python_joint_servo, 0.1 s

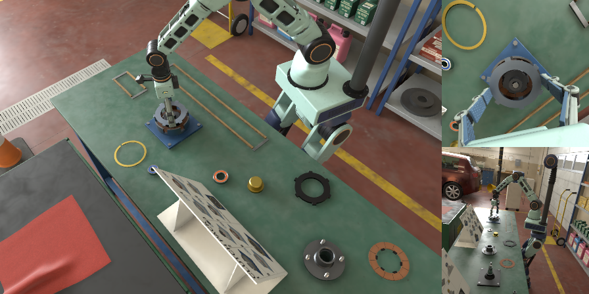R joints 14 40 -5 96 4 45 -7, 527 -160 87, -1 0 -100, -24 -97 0, 120. Torso joints 386. Base. Camera 709 751 1077, -23 -55 -80, -90 43 -3
arm.servo_j([0.245, 0.699, -0.088, 1.674, 0.075, 0.783, -0.128])
arm.gripper.move(0.120)
torso.move(0.386)
base.move(0.000, 0.000, 0.000)

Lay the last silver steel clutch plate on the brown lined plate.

arm.servo_j([0.246, 0.716, -0.087, 1.686, 0.076, 0.747, -0.129])
arm.gripper.move(0.111)
